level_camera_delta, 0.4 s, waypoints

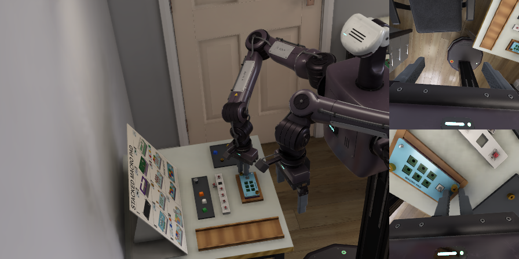R 49 1493 1492, 0 100 0, -79 0 61, 16. L 155 1089 993, 0 100 0, -33 0 94, 110. Base. Camera 1532, -6 65 76, 100 9 0

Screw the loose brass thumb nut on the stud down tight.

R485501478500500500500 L498501498500500500500 B500500500
